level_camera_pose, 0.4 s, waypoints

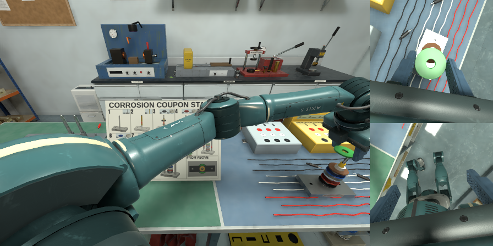R 292 52 55, 0 100 0, 72 0 -69, 110. L 477 313 322, 48 87 9, 18 0 -98, 49. Base. Head 44 34. Camera 501, 0 56 83, 100 0 0
R573513264500600500572500431110 L619578331548587509518500402049 B500500500 E500500

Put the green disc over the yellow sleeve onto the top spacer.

L619578331548587509518500402041 B505495500
